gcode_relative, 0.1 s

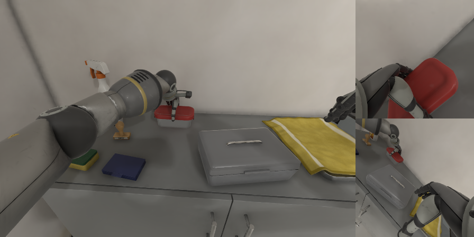R 567 -271 242, 0 0 -100, 99 15 0, 81, tips 12 -10 103, 18 88 105, 3 89 105, -11 90 103, -24 86 87. L 935 60 59, 5 -2 -100, -100 6 -5, 81, tips 13 17 100, 17 -98 100, 3 -94 103, -11 -94 100, -23 -85 87. Camera 345 6 393, 85 6 -53, 7 -100 0

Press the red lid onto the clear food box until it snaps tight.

T2 M100 (thumb) 3.1 4.3 -3.2
T2 M100 (index) 0.0 -3.7 -3.9
T2 M100 (middle) 0.0 -4.1 -3.6
T2 M100 (ring) 0.0 -4.1 -2.5
T2 M100 (little) 0.3 -2.3 -1.7
